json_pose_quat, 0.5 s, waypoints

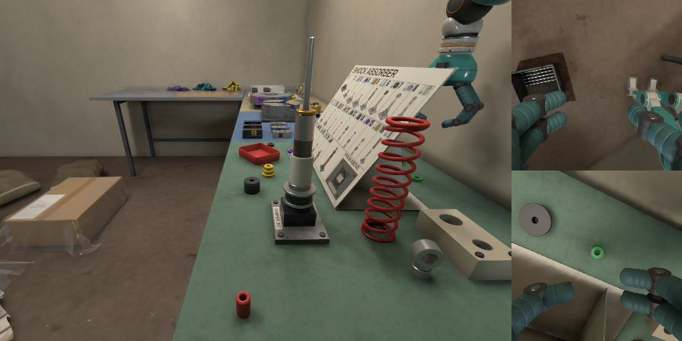R 254 -742 143, -1 -1 -100, -95 32 1, 40, tips 0 -29 130, 12 28 131, -12 28 130. L 316 464 308, 0 0 -100, 0 -100 0, 60, tips 0 39 145, 12 -38 146, -12 -38 146. Base. Head -46 25. Camera 172 -66 275, 63 -65 -42, -72 -70 0
{"right": {"position": [0.254, -0.742, 0.143], "rotation": [0.010, 0.585, -0.811, 0.002], "gripper": 0.040, "thumb": [0.000, -0.029, 0.130], "index": [0.012, 0.028, 0.131], "middle": [-0.012, 0.028, 0.130]}, "left": {"position": [0.316, 0.464, 0.308], "rotation": [0.000, -1.000, 0.001, 0.000], "gripper": 0.060, "thumb": [0.000, 0.039, 0.145], "index": [0.012, -0.038, 0.146], "middle": [-0.012, -0.038, 0.146]}, "base": [0.000, 0.000, 0.000], "head": [-0.798, 0.431]}

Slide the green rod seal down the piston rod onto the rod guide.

{"right": {"position": [0.256, -0.738, -0.001], "rotation": [0.010, 0.589, -0.808, 0.002], "index": [0.012, 0.028, 0.130], "middle": [-0.012, 0.029, 0.131]}}
